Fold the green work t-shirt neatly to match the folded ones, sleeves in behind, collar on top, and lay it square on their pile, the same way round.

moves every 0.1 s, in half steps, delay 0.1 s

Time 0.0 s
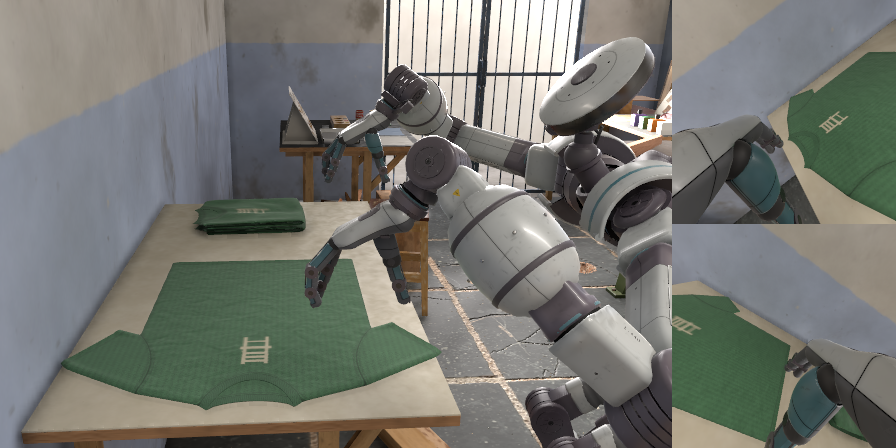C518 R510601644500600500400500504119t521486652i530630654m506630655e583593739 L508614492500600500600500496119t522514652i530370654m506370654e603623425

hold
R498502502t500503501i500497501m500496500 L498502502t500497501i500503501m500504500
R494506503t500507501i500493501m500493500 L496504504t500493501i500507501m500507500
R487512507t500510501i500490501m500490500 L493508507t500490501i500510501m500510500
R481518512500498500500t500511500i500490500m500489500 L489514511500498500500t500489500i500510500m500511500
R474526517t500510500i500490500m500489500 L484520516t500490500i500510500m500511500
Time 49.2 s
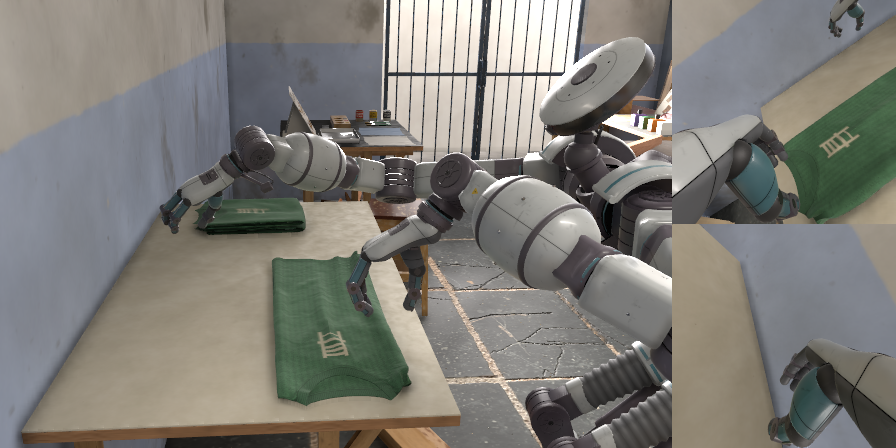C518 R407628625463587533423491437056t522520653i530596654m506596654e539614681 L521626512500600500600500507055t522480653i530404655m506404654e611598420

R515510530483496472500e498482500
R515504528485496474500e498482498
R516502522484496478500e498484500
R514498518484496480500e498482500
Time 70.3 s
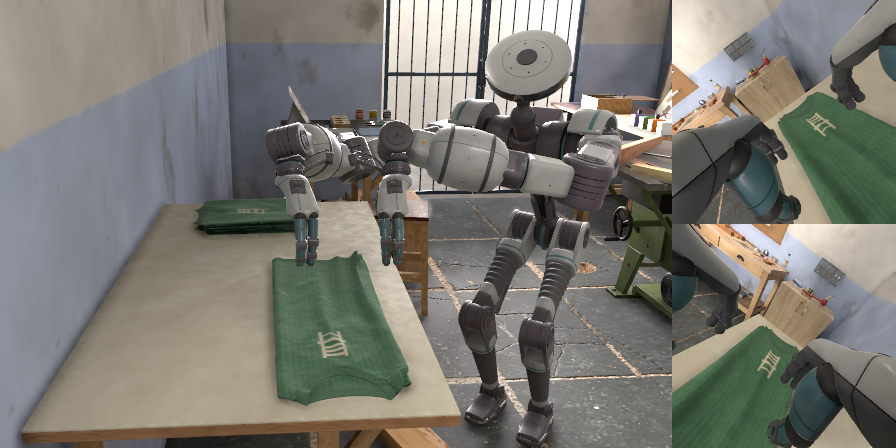C518 R479631584500600500519500402063t522516653i530600654m506600654e510607710 L526631589500600500499500600063t521484653i530400655m506400655e639597610

R480530502 L477532504
R478536502 L480536502
R480538502 L480536502
R482540500 L482536502
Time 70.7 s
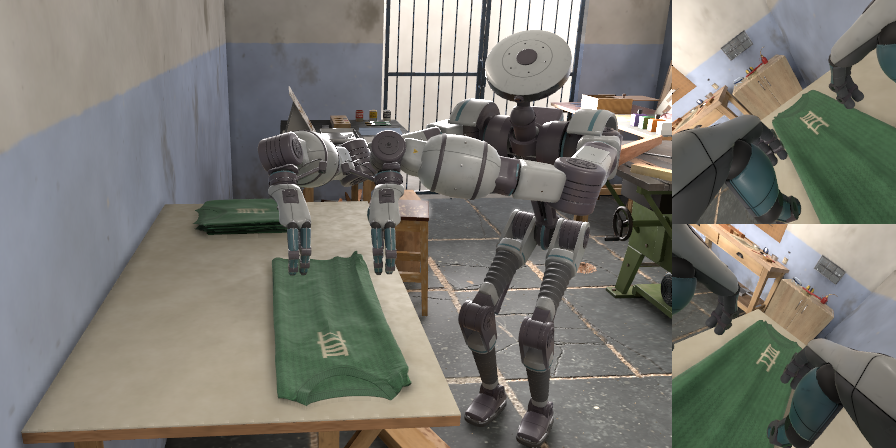C518 R474637585500600500519500402064t522516653i530600654m506600654e510609709 L521638589501600500499500600064t521484653i530400655m506400655e635600612

R484538500 L484538502e489514507
R488538501500498500500 L488540501e491516505
R490538501 L490538501e496514504
R492542501 L492540501
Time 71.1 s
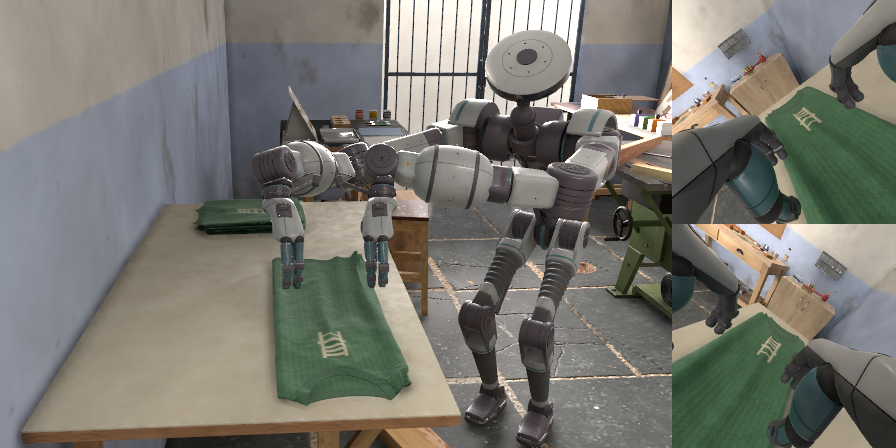C518 R472644585500600500519500402064t522516653i530600654m506600654e511611708 L518644590501600500499500600064t521484653i530400655m506400655e633603613

R492542499 L492540501
R494540499 L492542501
R496536500 L494538501
R496532502 L496532500
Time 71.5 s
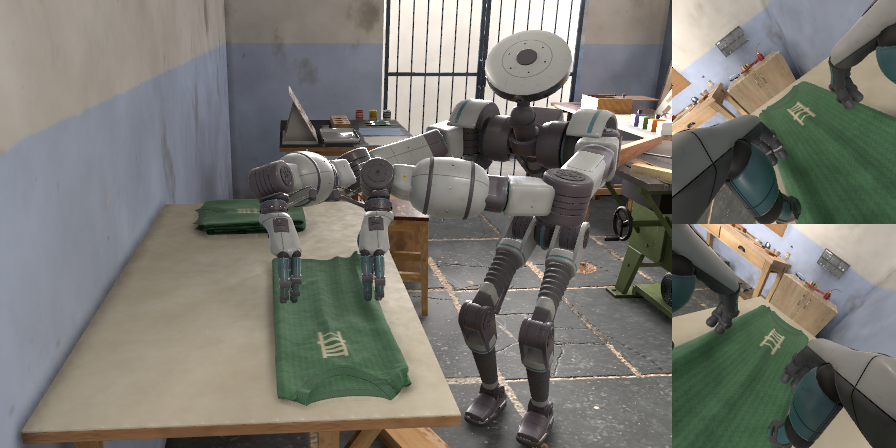C518 R470653585500600500520500402064t522516653i530600654m506600654e512615708 L517653590501600500499500600064t521484653i530400655m506400655e632607614

R498528502 L498526500
R498522500 L500522500
R498516500 L500516500
R500508500 L500510500
